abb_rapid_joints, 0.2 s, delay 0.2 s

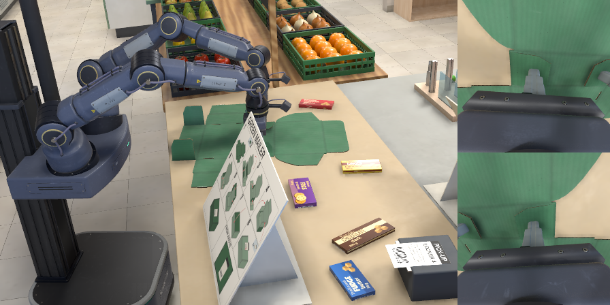R joints -12 66 -2 44 -11 73 13, 653 -80 21, 0 13 -99, 2 -99 -13, 0. L joints -9 64 4 47 -17 71 18, 649 85 21, 1 -13 -99, 3 -99 13, 0. Torso joints 404. Base. Camera 796 -1679 859, -13 87 -47, 99 11 -9
T_ROB_R: MoveAbsJ [-11.6,65.8,-2.4,44.2,-10.8,72.8,12.8], vmax, fine, tool0;
T_ROB_R: g_MoveTo 0.0;
T_ROB_L: MoveAbsJ [-8.8,64.0,3.7,47.4,-16.8,71.2,17.8], vmax, fine, tool0;
T_ROB_L: g_MoveTo 0.0;
Set_torso [404.3];
Set_base [0.0,0.0,0.0];

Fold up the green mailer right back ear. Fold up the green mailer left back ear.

T_ROB_R: MoveAbsJ [-17.6,55.3,-6.8,52.9,-16.0,72.3,16.3], vmax, fine, tool0;
T_ROB_R: g_MoveTo 40.0;
T_ROB_L: MoveAbsJ [-14.1,55.2,-0.3,52.0,-21.4,73.8,20.7], vmax, fine, tool0;
T_ROB_L: g_MoveTo 40.0;
Set_base [0.0,-0.1,0.0];
